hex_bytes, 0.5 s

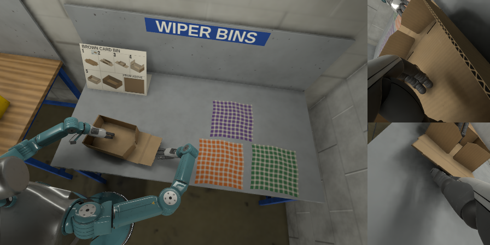R -30 1161 327, -3 100 -7, -91 0 42, 30, tips 55 104 75, 27 144 97, 4 153 102. L -431 1132 457, 5 97 24, -99 2 11, 62, tips 15 -9 125, 21 -85 126, 4 -85 125. Base. Camera 1978, 4 90 44, 100 -5 0

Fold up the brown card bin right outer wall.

800800800800800800B188008008008007F980380080080080780482E8008008005AF800800800800800800800800800800800800
